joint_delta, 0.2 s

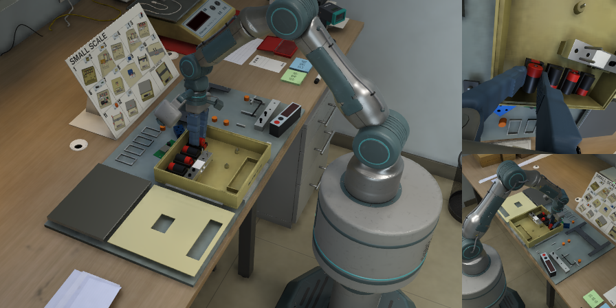R joints 2 38 98 16 49 -14, 584 38 54, -7 22 -97, -1 98 22, 24. Torso joints 69. Base. Camera -149 1273 1259, 33 -67 -66, -89 -45 1

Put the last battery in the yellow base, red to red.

R500487533515446478476
